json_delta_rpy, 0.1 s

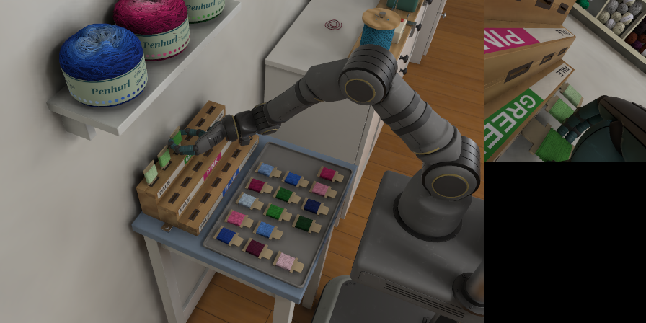R 653 75 143, 99 1 -17, -1 100 0, 30, tips 12 18 104, 17 60 106, 4 61 105. Base. Camera 184 726 922, 28 -61 -74, -91 -42 0

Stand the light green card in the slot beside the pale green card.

{"arm": {"position": {"x": 0.0, "y": 0.0, "z": -0.7}, "grip": 0.18}}
